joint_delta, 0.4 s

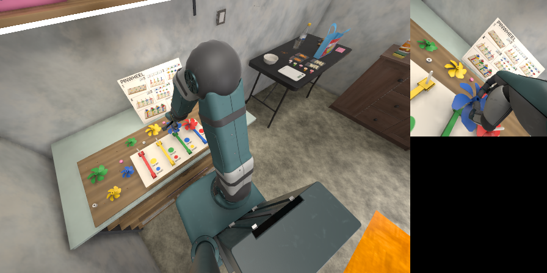R joints -5 17 132 -6 0, 518 57 116, 0 0 -100, 100 9 0, 4, tips 18 33 107, 19 59 108, 7 45 62. Torso joints 613. Base. Camera 1 138 752, 48 -27 -84, -49 -87 0

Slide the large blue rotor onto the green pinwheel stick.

R500530502469500496t500506497i501495498m500500501 B500500500
